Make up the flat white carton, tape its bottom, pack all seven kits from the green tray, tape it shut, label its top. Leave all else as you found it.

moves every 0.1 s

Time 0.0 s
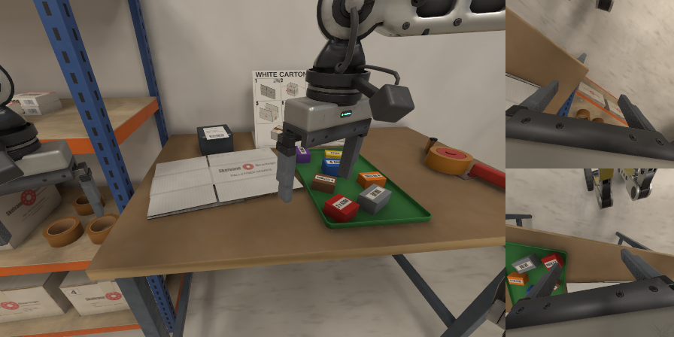C530 R522549320500600500413500452110e591494298 L419566316500600500413500451110e391521250 E471530

hold
hold
R502500501500501501500
R504499503500503501500
R506499504500504502500
R508499505500505503500e510506494
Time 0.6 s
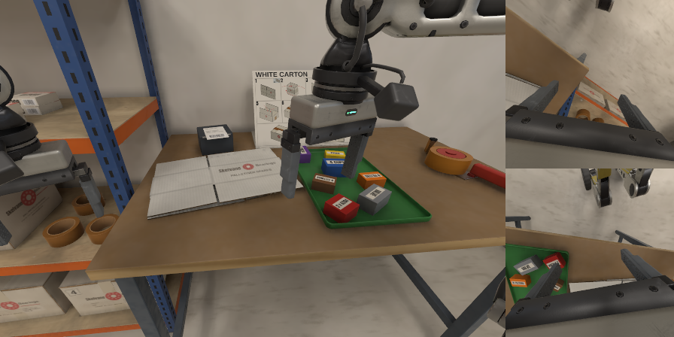C530 R524549322497600500410498456110e593496297 L419566316500600500413500451110e391521250 E471530

R511499506500507503500e513508492
R513499507500509504500e515512493
R514500508499509505500e517516493
R515501508499509506500e518519493
R515503508499510507500e518524494
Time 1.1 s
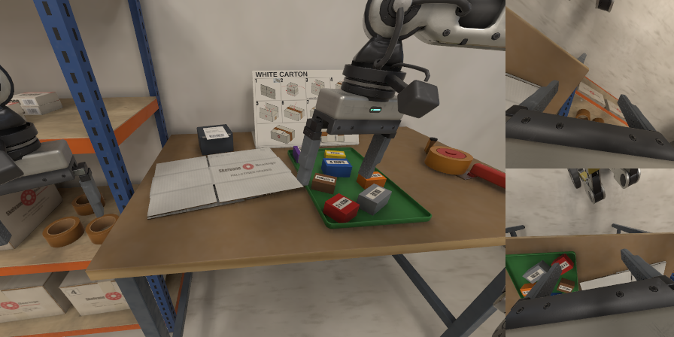C530 R532549326487599500405488471110e601503294 L419566316500600500413500451110e391521250 E471530

R513505507498510507500e517525495
R511507506496510508500e515528497
R508509506495509508500e513531500
R505511505495507508500e510534503
R500512504495506508500e506534506
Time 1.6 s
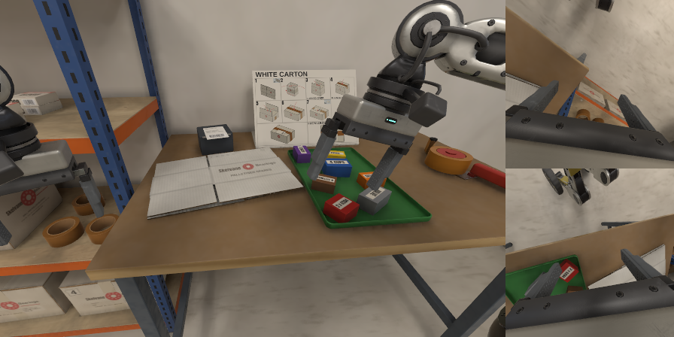C530 R536554329472596495405471488110e609520293 L419566316500600500413500451110e391521250 E471530

R495513503495504508500e502536510
R490514503494502507500e498534514
R485514502494500506500
R480512500495499504500e488531521 Le500500499
R475510499495497503500e484529526
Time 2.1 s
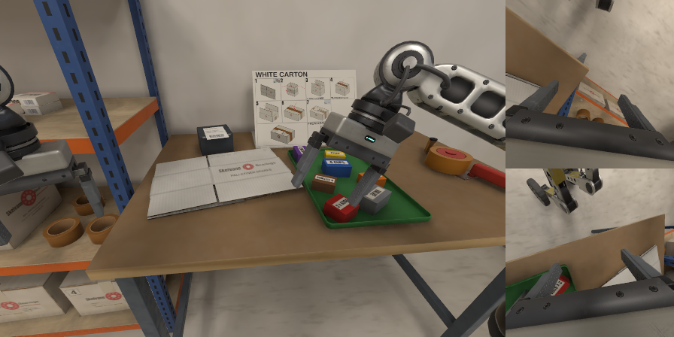C530 R530561330461591487408460494110e607538301 L419566316500600500413500451110e391521250 E471530

R471508498496495502500e479522527
R470507496498494500500e477516526
R469504495499493499500e473510527
R468502495501492497500e469504528
R469501494502492496500e469499526
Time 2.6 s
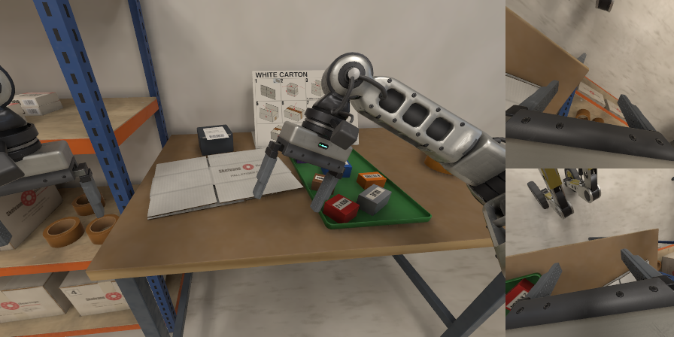C530 R511564327466592479409462482110e593546316 L419566316500600500413500451110e391521250 E471530

R471499493504492495500e470493523
R474498493505493494500e469490521
R477497494506493493500e471485518
R480497495507494492500e471481516
R482496495508495492500e474481512
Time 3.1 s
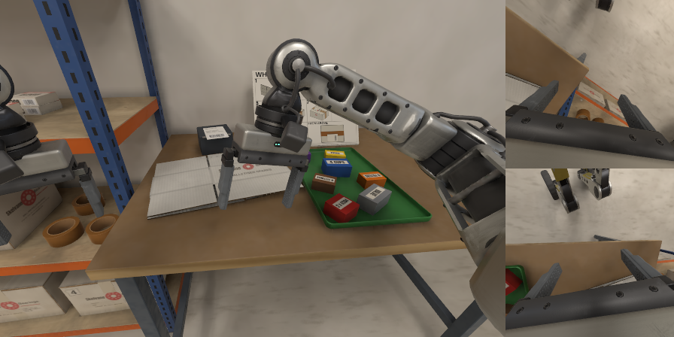C530 R498562324481597486408477467110e576539327 L419566316500600500413500451110e391521250 E471530

R485497496508495493500e476480509
R488497498508496493500e478481507
R490496499508497493500e481482505
R492496499507498494500e484482503
R494497500506499495500e487486502
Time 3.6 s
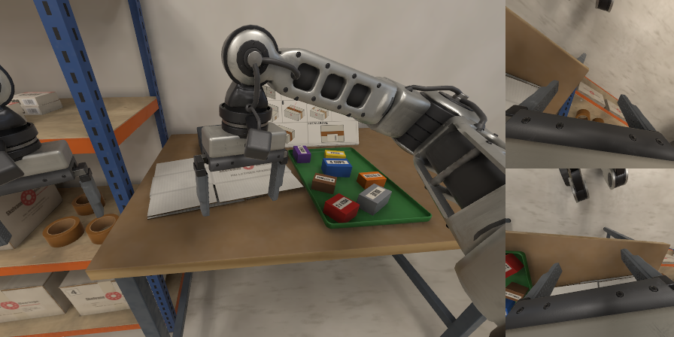C530 R493561323494600499409494460110e565529331 L419566316500600500413500451110e391521250 E471530

R496497500506499496500e490488501
R497499500504499497500e493491500
R498499500503500498500
hold
hold
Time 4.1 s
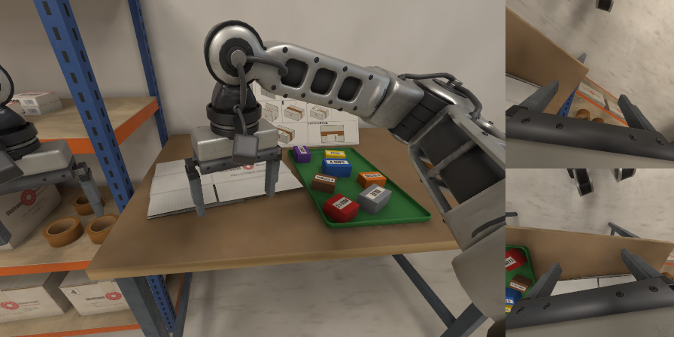C530 R491560323498600505409501459110e561524331 L419566316500600500413500451110e391521250 E471530

R500500500
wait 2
R496506522500501500500e502496499
R493512545501502501495e501497499
R492514554502503501500
R492514553502503501491
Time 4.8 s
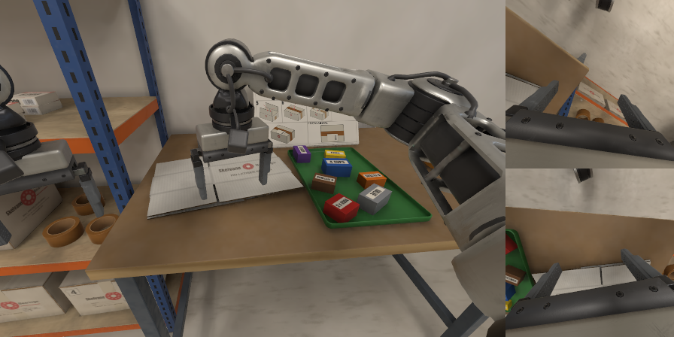C530 R489564341498600506407500462110e561524331 L419566316500600500413500451110e391521250 E471530

R491513553502503501500
R491514554503503501487
R491514554503503501500
R491514553502503501500
R491514554502503501500
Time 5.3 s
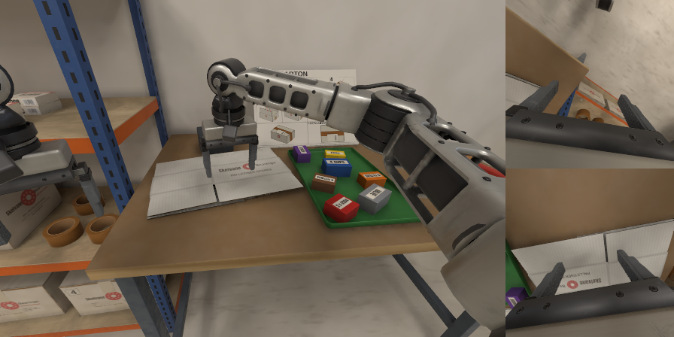C530 R484572370497600509405500468097e551528333 L419565316500600500413500451110e391521250 E471530

R492514553503503501500
R492513549503502501500
R492512545503502501500
R494508531502502501500
R497504515
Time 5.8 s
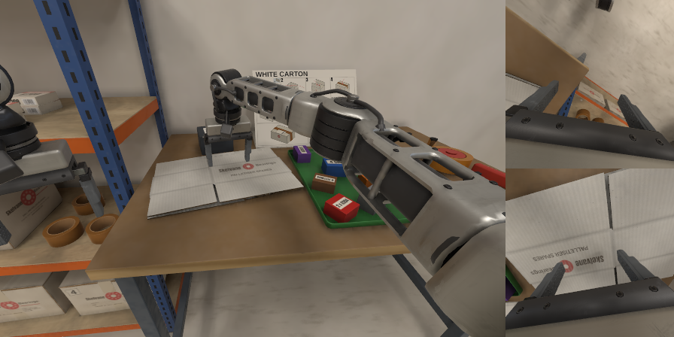C530 R481577391496599512404500471097e533531332 L419566316500600500413500451110e391521250 E471530

R499501506
hold
hold
hold
R500511500
R501522500501501500500
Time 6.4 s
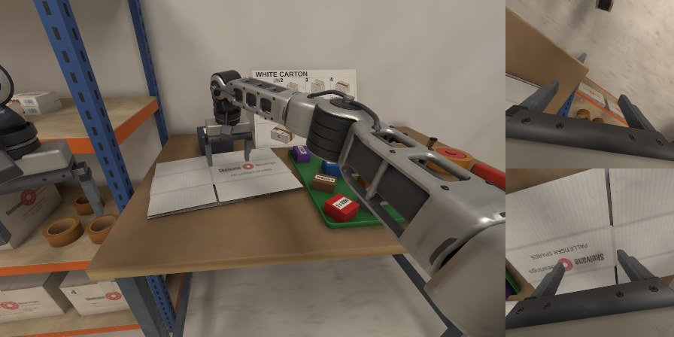C530 R481579392496599513404500471097e531532332 L419565316500600500413500451110e391521250 E471530

R501525500
R500521500
R499516500
R500511499
R499510490500501500500
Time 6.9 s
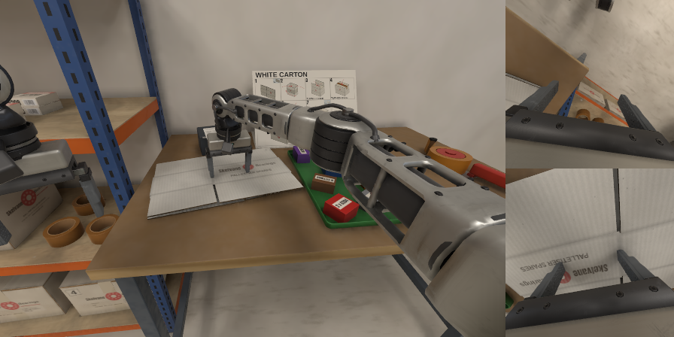C530 R481588393496599514404500472097e533536333 L419565316500600500413500451110e391521251 E471530

R498510479499503500500
R497510468498504500500
R497510464498504500500
R497510461498504500500
R497510461498505500500e514499501
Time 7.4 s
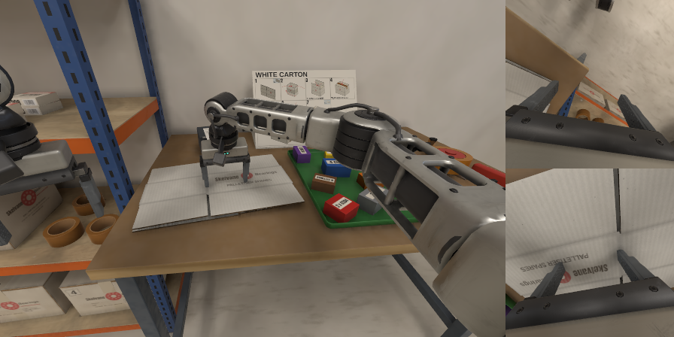C530 R479588378497599516402500479097e544536334 L419566316500600500413500451110e391521251 E471530

R497510460498505500500
R497510460498505500500
R497510460498505500500
R497510461498505500500
R497510466498504500500
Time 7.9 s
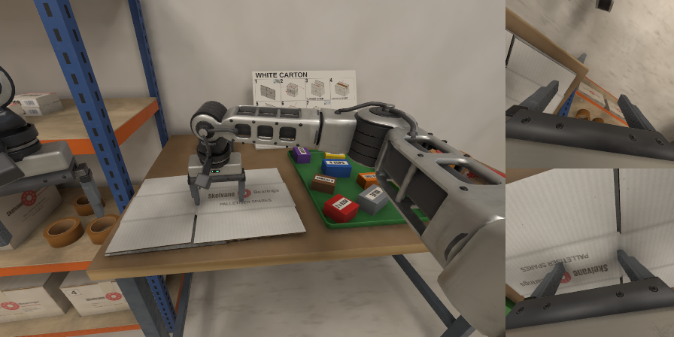C530 R477588358498599516401500489097e549535334 L419566316500600500413500451110e391521251 E471530

R498508473498503500500
R499500483
R500488493
R500474499499500500500
R500468500
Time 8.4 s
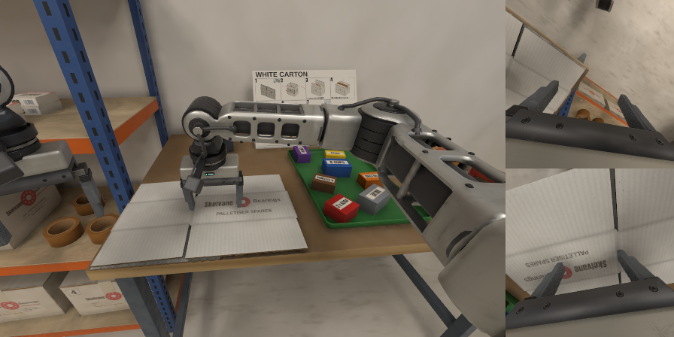C530 R477584350499599515400500491097e549532333 L419566316500600500413500451110e391521250 E471530

R500478500
R500490500
R500497500
hold
hold
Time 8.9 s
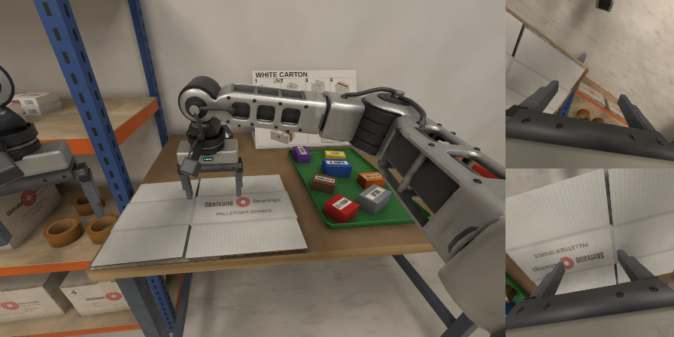C530 R477576350499599514400500491097e548530333 L419566316500600500413500451110e391521250 E471530

hold
R500498500 L500498500
R500492500e500491500 L500492500e500493500
R500484500e500482500 L500484500e500484500
R500478500e500478500 L500478500e500478500
R500474500e500476500 L500474500e501476500
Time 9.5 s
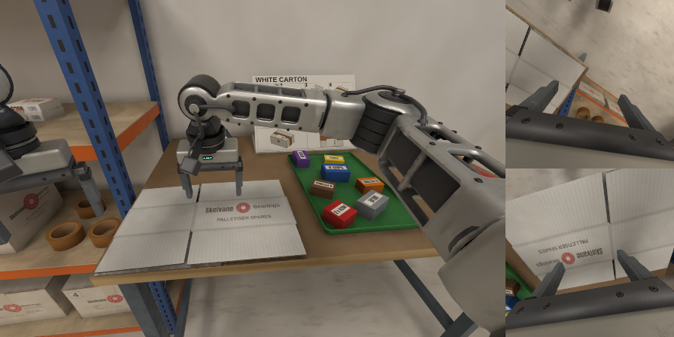C530 R477576350499599514400500491097e548529333 L419565316500600500413500451110e391521250 E471530

R500475500e500477500 L500475500e501477500
R500478500e500479500 L500478500e500479500
R500480500e500479500 L500479500e500479500
R500480500e500480500 L500480500e500480500
R500484500e500482500 L500484500e499482500
